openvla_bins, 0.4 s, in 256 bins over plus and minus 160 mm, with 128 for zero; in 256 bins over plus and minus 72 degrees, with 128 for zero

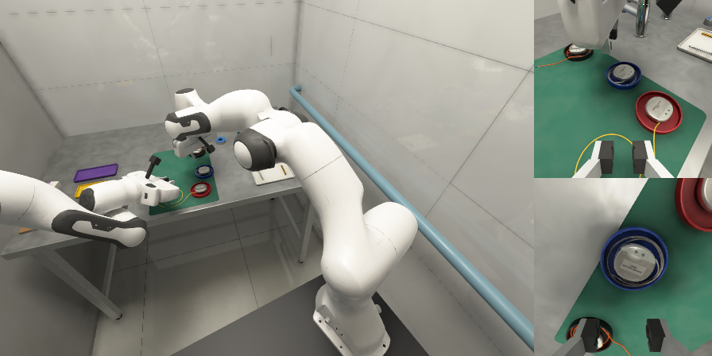R -300 -108 1058, 0 74 67, -64 51 -57, 40. L -378 12 910, 44 -19 88, 87 33 -36, 16. Camera 719, 0 -74 -67

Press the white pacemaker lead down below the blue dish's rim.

130 126 126 128 127 127 129 128 128 128 128 128 128 51
